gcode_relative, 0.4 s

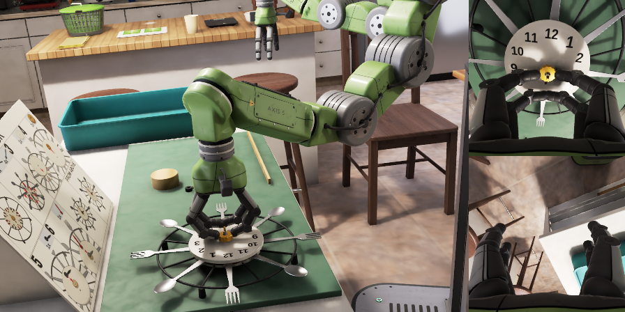R 516 -465 985, 0 0 -100, 0 100 0, 126, tips 18 -74 147, 18 74 147, -18 74 147, -18 -74 147. L 425 550 869, 0 1 -100, 92 39 1, 19, tips 19 18 131, 18 -17 131, -18 -6 129, -18 5 130. Base. Camera 170 1389 1362, 24 -90 -37, -97 -23 -8

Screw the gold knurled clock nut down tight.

T2 G91 G1 X-7.8 Y-0.3 Z-0.2 A0.0 B0.3 C-25.3 S4.1
